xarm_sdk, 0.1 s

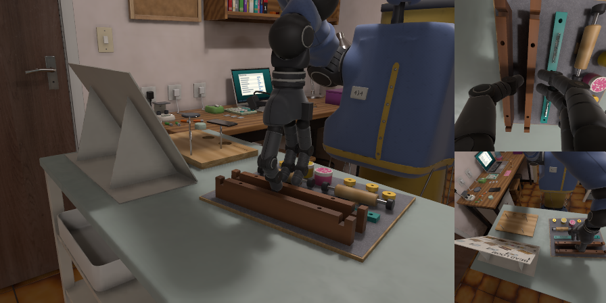R 772 160 67, 0 0 -100, -99 -16 0, 25, tips 0 -24 177, 15 23 178, -15 23 178. Base. Camera 1281 591 319, -62 -73 -29, -76 64 0
arm.set_servo_cartesian([772.4, 160.2, 66.6, 179.8, -0.1, -80.7])
arm.set_gripper_position(139)
arm.move_thumb(0.0, -24.5, 176.6)
arm.move_index(15.2, 22.9, 178.2)
arm.move_middle(-15.2, 22.9, 178.2)
base.move(0.0, 0.0, 0.0)

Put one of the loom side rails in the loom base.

arm.set_servo_cartesian([771.9, 160.9, 63.5, 179.8, -0.1, -80.7])
arm.set_gripper_position(141)
arm.move_thumb(0.0, -25.1, 176.4)
arm.move_index(15.2, 23.4, 178.1)
arm.move_middle(-15.2, 23.4, 178.1)
